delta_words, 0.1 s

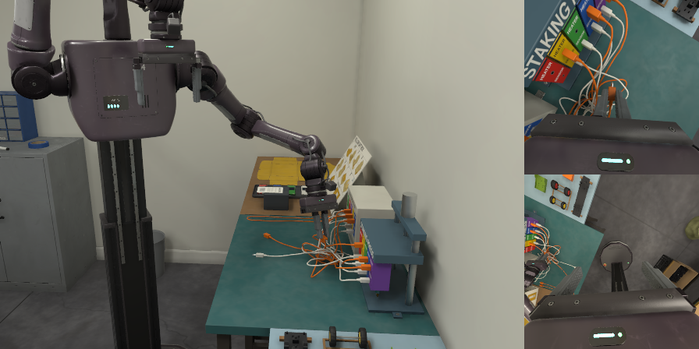R -199 115 935, 0 100 0, -89 0 -45, 110. L 194 573 1233, 14 92 -37, -93 0 -36, 13. Base. Camera 706, 0 29 96, 100 0 0

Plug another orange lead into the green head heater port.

R right 0 L right 21 up 9 near 26 ccw 21 close 13 B500500500
